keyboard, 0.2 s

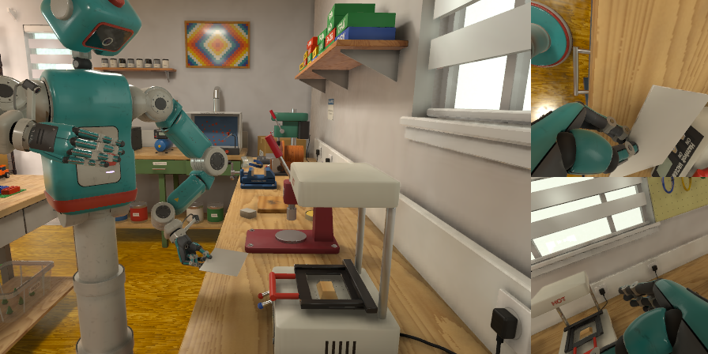R -232 62 515, 66 31 69, 73 -4 -68, 63, tips 10 -8 81, 14 69 82, 3 70 83, -8 70 80, -19 69 68. L -135 376 809, 88 8 -47, 7 -100 -2, 0, tips 10 -26 82, 15 -33 83, 4 -33 83, -7 -27 39, -14 -27 35. Camera 459, 0 20 98, 100 -1 0

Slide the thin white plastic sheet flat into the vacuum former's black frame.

L> d26 r23 s38 q2 j1
